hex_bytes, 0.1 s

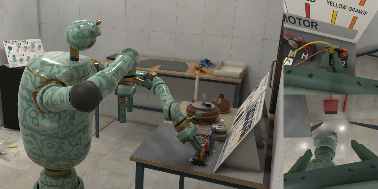R -45 444 1207, 0 100 0, -18 0 -98, 110. L 277 650 1333, 62 75 -25, -37 0 -93, 10. Base. Camera 1519, 1 29 96, 100 -3 0

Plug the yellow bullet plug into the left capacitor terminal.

800800800800800800000800800800800800800CF4800800800
